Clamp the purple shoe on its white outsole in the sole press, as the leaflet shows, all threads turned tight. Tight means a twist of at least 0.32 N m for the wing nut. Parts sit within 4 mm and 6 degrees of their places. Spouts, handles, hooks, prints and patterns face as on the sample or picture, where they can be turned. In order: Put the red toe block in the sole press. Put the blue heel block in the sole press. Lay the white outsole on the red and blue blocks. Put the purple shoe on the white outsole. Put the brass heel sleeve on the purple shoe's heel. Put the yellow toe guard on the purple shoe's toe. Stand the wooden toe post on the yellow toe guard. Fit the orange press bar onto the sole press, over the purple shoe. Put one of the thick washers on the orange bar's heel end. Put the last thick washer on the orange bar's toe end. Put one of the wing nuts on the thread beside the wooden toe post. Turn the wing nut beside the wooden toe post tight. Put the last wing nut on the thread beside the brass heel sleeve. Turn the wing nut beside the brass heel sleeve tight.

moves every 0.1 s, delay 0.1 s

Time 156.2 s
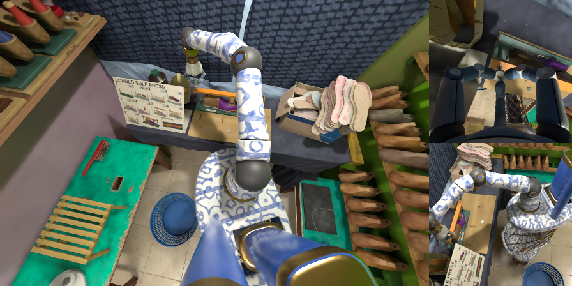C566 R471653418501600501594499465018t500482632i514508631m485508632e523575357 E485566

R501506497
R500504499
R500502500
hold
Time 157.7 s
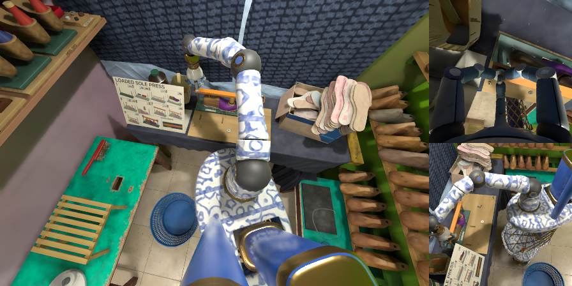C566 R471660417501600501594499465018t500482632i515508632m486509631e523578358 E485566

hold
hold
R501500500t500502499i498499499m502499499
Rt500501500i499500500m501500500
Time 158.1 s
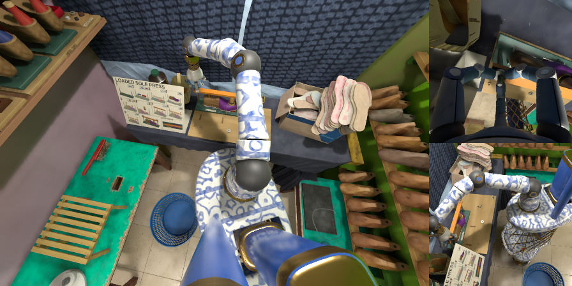C566 R471661417501600501594499465018t500482632i515508632m486509631e523579358 E485566

Rt500499500i501501500m499501500
Rt500498500i502501500m498501500
Rt500497500i503501500m497501500
Rt500496500i504502500m496502500
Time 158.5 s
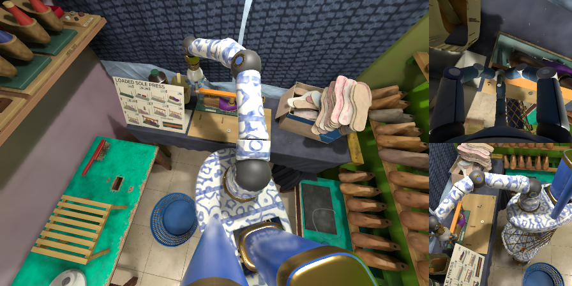C566 R472661418501600501594499465020t500481632i516509632m485509631e523579358 E485566

Rm496502501
Ri503502501
Rt500499501
hold
hold
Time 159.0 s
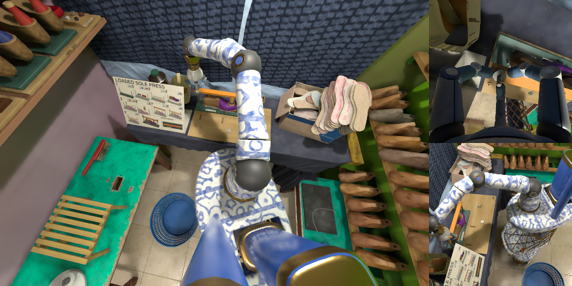C566 R472661418501600501594499465029t500477633i520511632m481511632e523579358 E485566

hold
R500488500
R500478500
R500474498
R501477496500499500500
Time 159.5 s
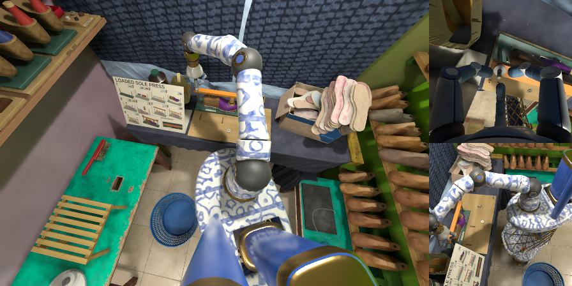C566 R472655417501600501593499465029t500477633i520511632m481511632e524577357 E485566

R505489487500498500500
R509500477500498500500
R514508467500497500500
R516512461499497500500
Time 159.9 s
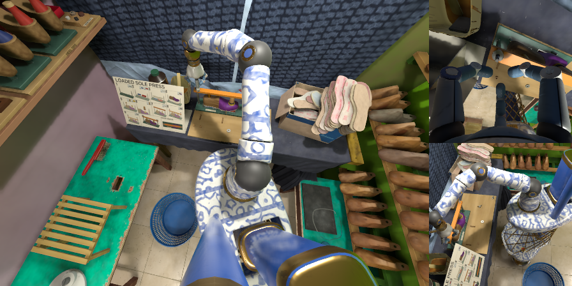C566 R474652410501600502594499467029t500477633i520511632m481511632e528570354 E485566

R518514456499497500500
R518514454499496501500
R518514454499496501500
R518514455499496500500
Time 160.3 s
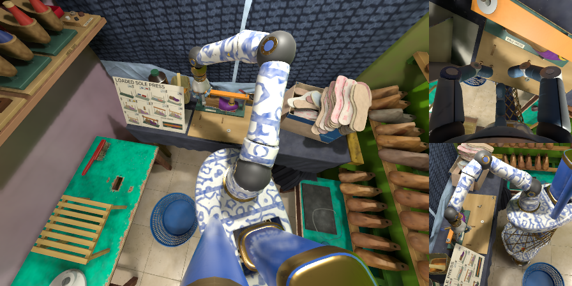C566 R482658392501600502596500473029t500477633i520511632m481511632e539560348 E485566

R519515454499496500500
R520515455499496500500
R526518462499496500500
R532521471499496500500
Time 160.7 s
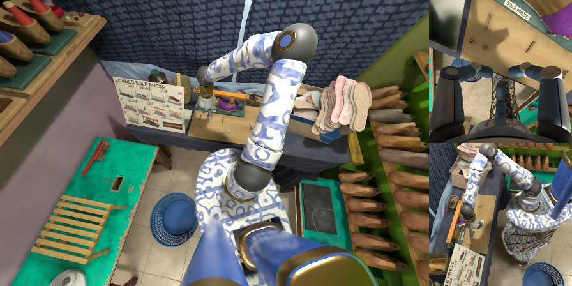C566 R490665373501600502598500478029t500477633i520511632m481511632e545553341 E485566

R539523483499496500500
R543524493499496499500
R545526498500496499500
R543527498500496500500
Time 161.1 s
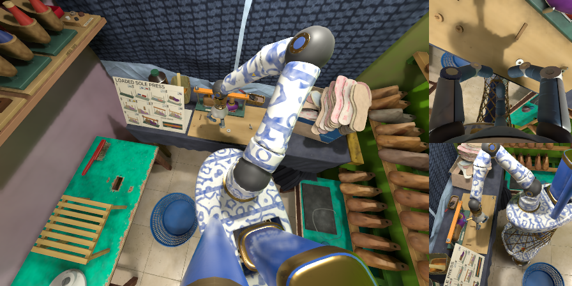C566 R507675367501600501599499484029t500477633i520511632m481511632e553553337 E485566

R535529498500497500500
R525531499500497500500
R514529500500497499500
R506523500
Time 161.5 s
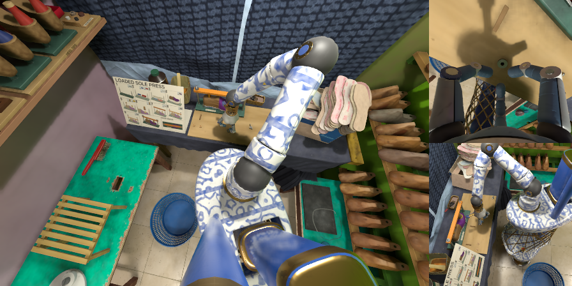C566 R521688367501600501599499489029t500477633i520511633m481511632e560559339 E485566

R501513500501499500500
hold
hold
hold
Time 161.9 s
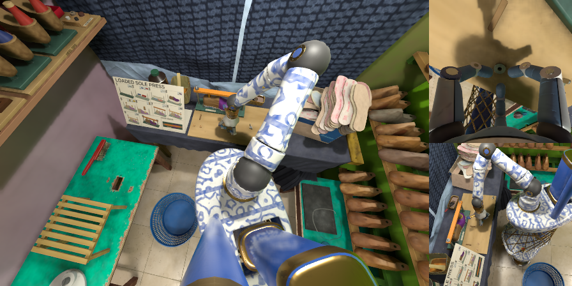C566 R522693367501600502600499491029t500477633i520511633m481511632e560563342 E485566

R499504500499500499500
R499509500e499510507
R499513500e500512508
R500513500
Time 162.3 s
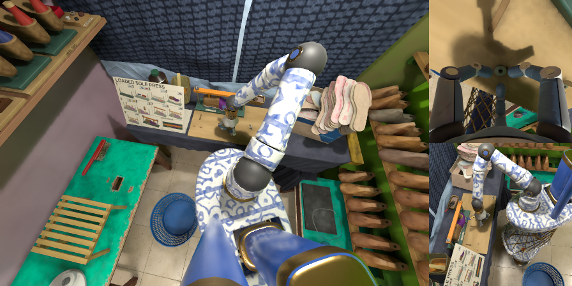C566 R521695367502600501600498491029t500477633i520511633m481511632e559564344 E485566

R500511500
R500507500
R500504500
R500501500
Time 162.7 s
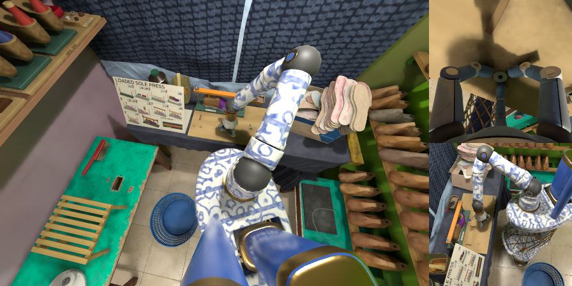C566 R521699367502600501600499491029t500477633i520511632m481511632e559568346 E485566

hold
hold
Rt500506500i495498500m504497500
Rt500511500i491495500m509495500
Rt500502499i498499499m502499499
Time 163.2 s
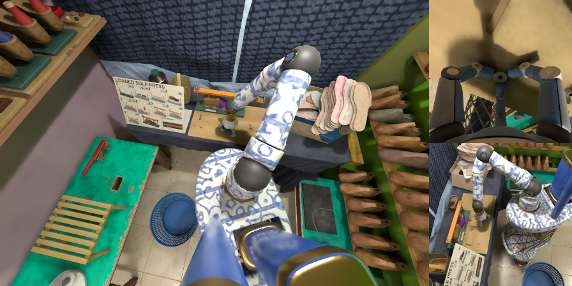C566 R521699367502600501600499491025t500480632i518510632m482510632e559568346 E485566

Rt500502498i496497497m504497497
Ri497498497m503498497
hold
Ri497499499
hold
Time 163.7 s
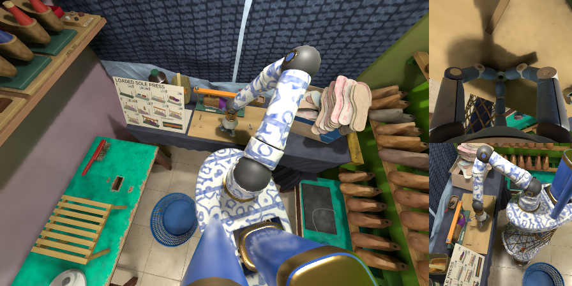C566 R521699367502600501600499491018t500483631i515509631m485508631e559568346 E485566

hold
R500491500
R500480500
R501468500t500502499i497498498
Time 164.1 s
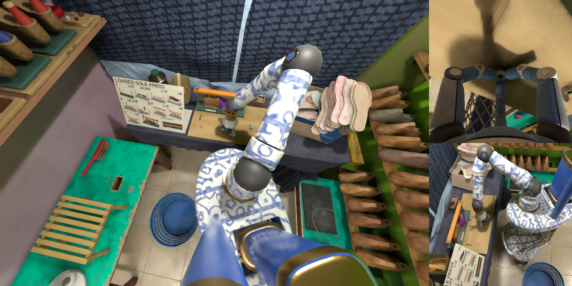C566 R521697367502600501600499491018t500483631i515509631m485508631e559567346 E485566

R502460502t500503499i496497498m503498499
R506453505
R511450508
R518452514
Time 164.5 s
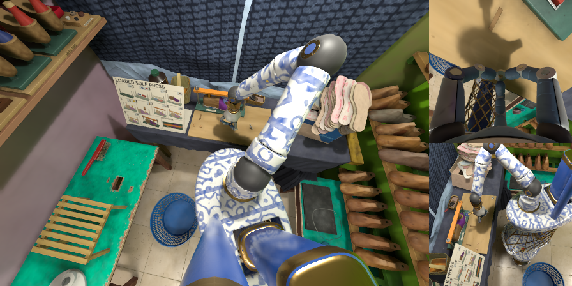C566 R523679368502600501600498491018t500483632i515509632m485508632e562556336 E485566

R523456521
R525463530
R525468537
R524473542500500500500
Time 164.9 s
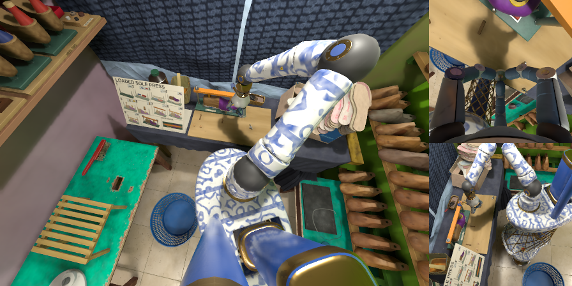C566 R532661378502600500600498491018t500483632i515509632m485508632e568549325 E485566

R523476544
R521480543
R518484539
R515490531
